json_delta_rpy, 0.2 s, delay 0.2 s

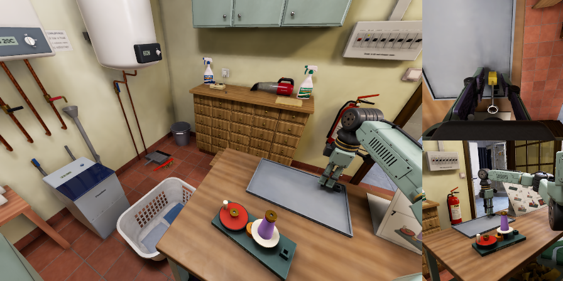R 813 -137 895, 0 0 -100, 100 -7 0, 34. Base. Camera 233 43 1353, 72 40 -57, 49 -87 0

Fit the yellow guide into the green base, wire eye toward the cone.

{"arm": {"grip": 0.08}}
